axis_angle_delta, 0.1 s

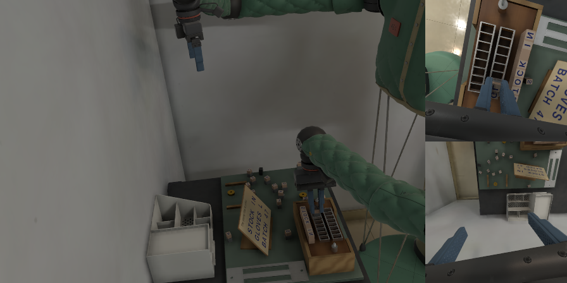R 746 -130 528, 0 0 -100, 0 100 0, 110. L 501 162 113, 4 22 -98, 98 -20 0, 15. Camera 904 1076 961, -12 -85 -51, -97 21 -13

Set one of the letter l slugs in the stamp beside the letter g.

right position: 0.0 0.0 0.0
left position: 0.1 0.0 -0.6; rotation: -0.90 0.08 -0.43 0.1; gripper: 1.0
